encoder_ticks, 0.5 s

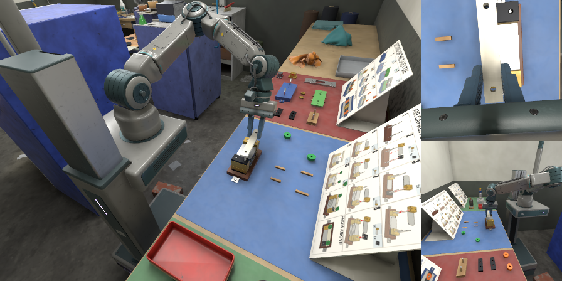R joints 6 69 -82 119 57 62 69, 189 -393 122, -33 -4 -94, 6 100 -6, 23. Torso joints 563. Base. Camera -372 -514 588, 67 35 -66, 42 -90 -5
2122,2827,1117,3400,2695,2750,2838,23,563,0,0,2048

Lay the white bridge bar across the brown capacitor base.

2130,2836,1136,3403,2711,2737,2838,11,563,0,0,2048
